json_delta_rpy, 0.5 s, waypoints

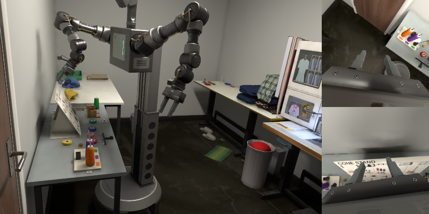R 499 -128 335, 57 -2 -82, -3 -100 0, 61. L 155 673 355, 49 9 -87, 18 -98 0, 53. Base. Camera 786 1608 750, -51 -80 -31, -85 51 9

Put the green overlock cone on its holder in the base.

{"right": {"position": {"x": -0.1, "y": 0.7, "z": 0.1}}, "left": {"position": {"x": -0.5, "y": 0.5, "z": -0.4}, "rotation": {"roll": 0.1, "pitch": 0.1, "yaw": -0.3}}, "base": {"forward": 0.0, "left": 0.0, "turn_left": -18.1}}
